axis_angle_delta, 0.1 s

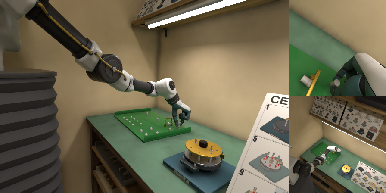R 666 -274 36, 0 0 -100, 91 -41 0, 1, tips 15 35 124, 16 58 125, 6 44 69, -10 40 61, -21 40 56. Base. Camera -58 -657 323, 74 64 -19, 66 -75 4

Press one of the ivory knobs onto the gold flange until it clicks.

position: 0.0 0.0 0.0; gripper: 0.0; thumb: 0.1 1.1 -0.3; index: 0.1 -1.0 -0.4; middle: 0.0 0.0 -0.3; ring: 0.0 0.0 -0.2; little: 0.0 0.0 -0.1
base: 0.0 0.0 0.0
